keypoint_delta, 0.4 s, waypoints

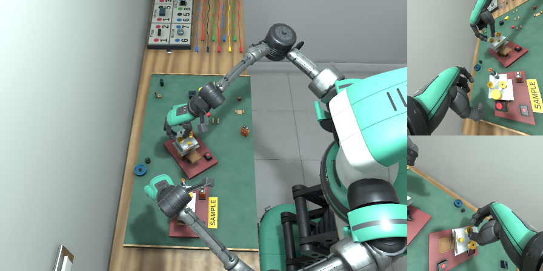R -86 990 683, -1 100 0, -100 -1 7, 17, tips 14 30 125, 24 62 126, 6 62 125, -10 40 66, -22 39 59. L -108 974 449, 0 100 0, 48 0 -88, 38, tips 15 -10 114, 15 -83 115, 6 -43 74, -10 -41 66, -22 -39 60. Base. Camera 1157, 0 82 57, 100 0 0

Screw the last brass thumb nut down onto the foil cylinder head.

R504499500506500500493500501t501498500i500504500m500504500r500501500l500500500 L500500500502500497497500504t500500500i500500500m500500499r500500500l500500500 B500500500
